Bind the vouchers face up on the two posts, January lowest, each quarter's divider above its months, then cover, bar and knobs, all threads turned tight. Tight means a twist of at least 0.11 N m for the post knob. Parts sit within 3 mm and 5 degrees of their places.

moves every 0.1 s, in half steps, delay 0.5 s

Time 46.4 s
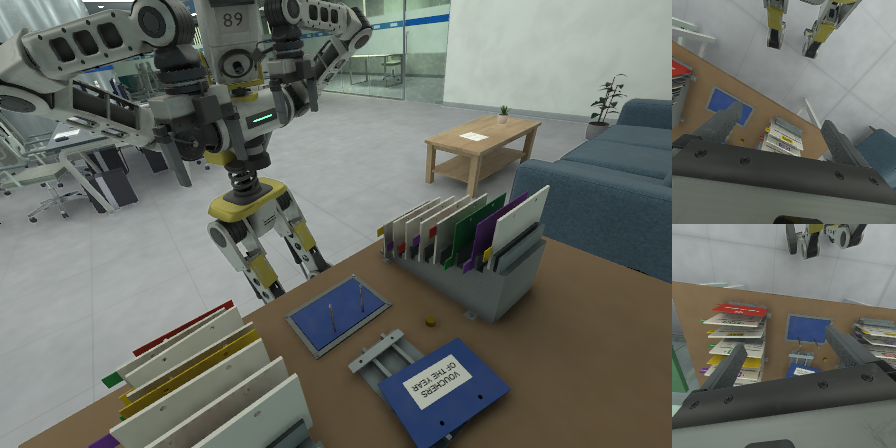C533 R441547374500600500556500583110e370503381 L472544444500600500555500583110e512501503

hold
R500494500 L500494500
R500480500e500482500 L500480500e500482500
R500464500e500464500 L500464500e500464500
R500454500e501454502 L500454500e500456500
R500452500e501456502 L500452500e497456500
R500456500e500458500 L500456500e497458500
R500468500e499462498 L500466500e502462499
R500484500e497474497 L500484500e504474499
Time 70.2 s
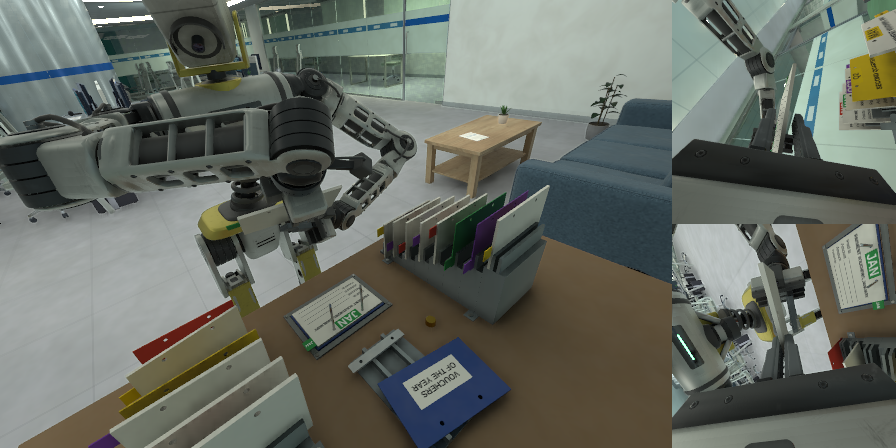C533 R473561361473569567529572437004e416525331 L465572370452453426528572436024e537578463

R500500500501500502500
R500500500501500502526
hold
hold
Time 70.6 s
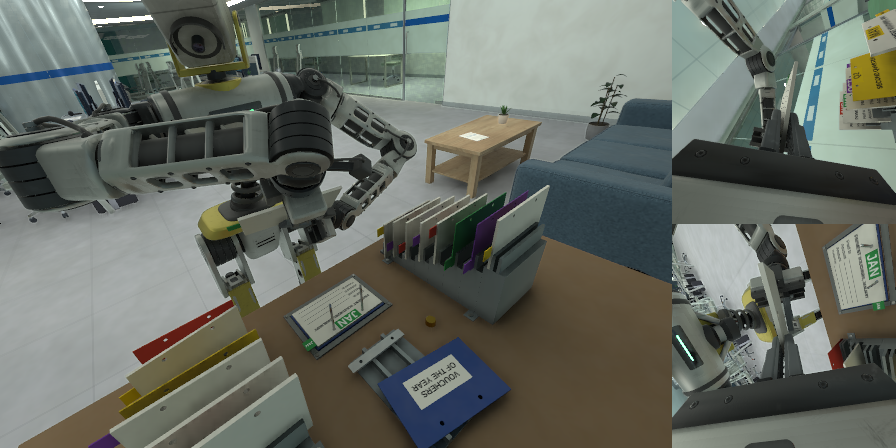C533 R473561361474570567529572437004e416525331 L465572370452453426528572436005e537578463

hold
L500502500
L498510507503500500500
L494520518507498502500
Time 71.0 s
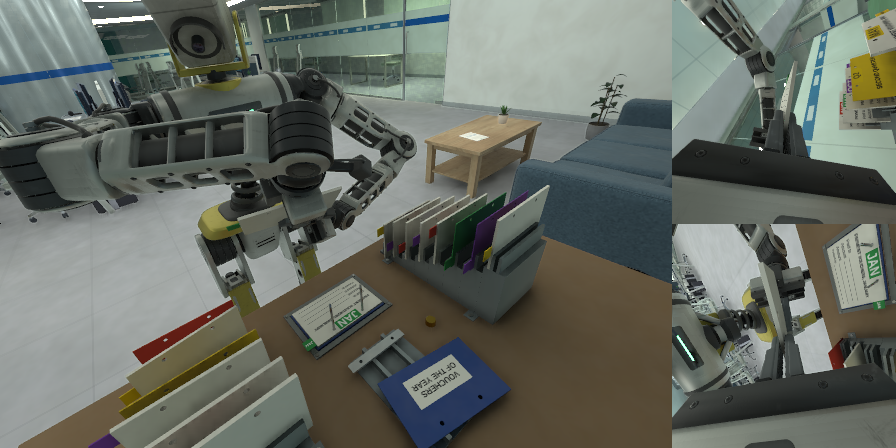C533 R473561361473569567528572437031e416525331 L465572370452453426528572437005e537578463

L493536526513496507500
R501502502499500498500 L494548531517494512500
R503514503499500496500 L500552526523492515500
R503526507497502493497 L508550516527490517500
R506544513493504485500 L512548508529488517500
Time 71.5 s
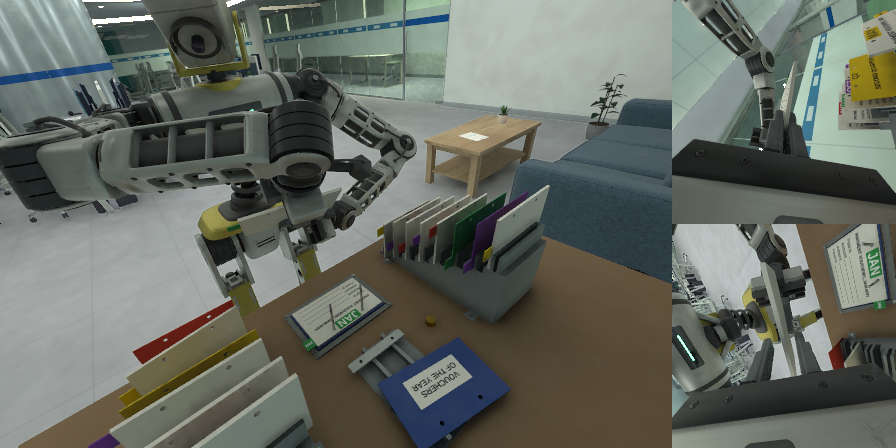C533 R473561361473569567528572437030e416525331 L465573371452454425528573438005e536578465

R512560518489504480500 L513548507529488517500
R515578521488506476500 L513548507529490517500
R517590525487508472495 L515548506531490519500
R517592527485508469500 L515548506531490519500e492504519
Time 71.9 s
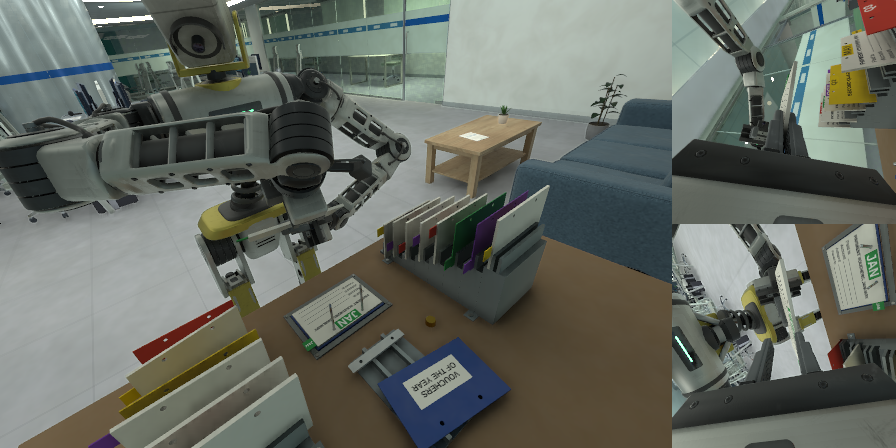C533 R474563362475570567530571436030e415527330 L464584376461462416523584451005e533582473

R517590527485506469500e474528493 L515550506528490519500e494502515
R516580523487506474500 L515552503525490515500e492504509
R515566519490506478500 L516552497522492511500
R510548512492504484500 L513544494513496507500
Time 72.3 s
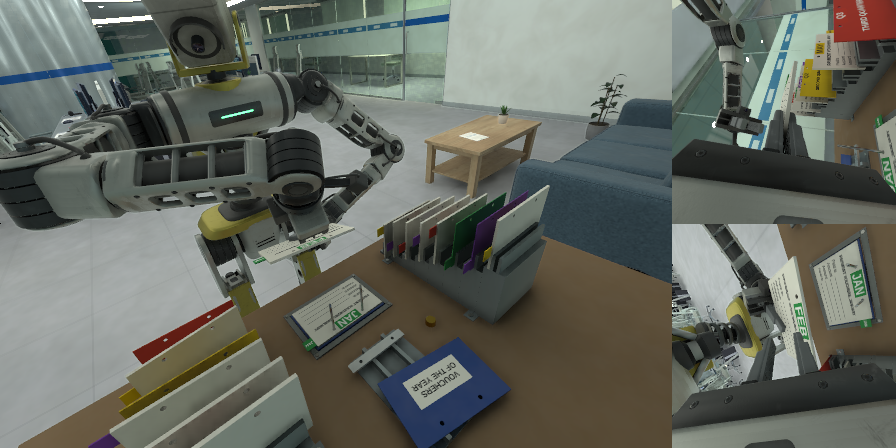C533 R476578366489578561538560430022e409533328 L468595378472478406514595474005e530584480

R505532509494502489497 L509532492507498505500
R502516506498502494500 L506516495
hold
hold
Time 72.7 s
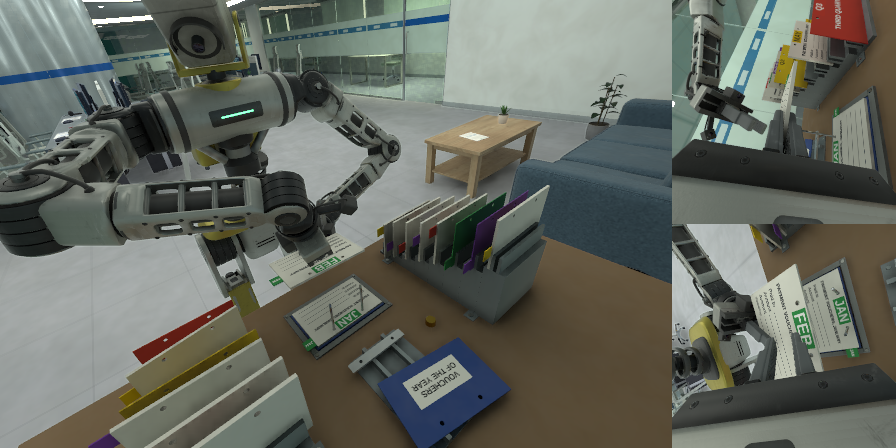C533 R480597372509584553545544422022e405539327 L471606379481496402503600495005e528585482

L500500500
hold
hold
hold
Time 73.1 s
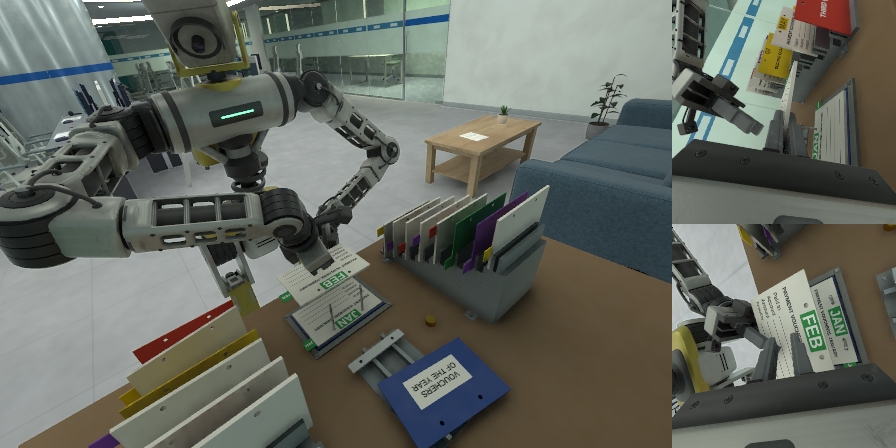C533 R481603374516585550547538420019e404541327 L473612378483500402500600500005e528585481

R500494487497498500500 L507500489
R499486473496498501500 L515500477
R496476454491498502500 L522502470500498500500
R494466438490496503500 L524504470
R492458424487496503500 L516508479
R493452413484496503500 L507514492
R491450407483494504500 L500518500
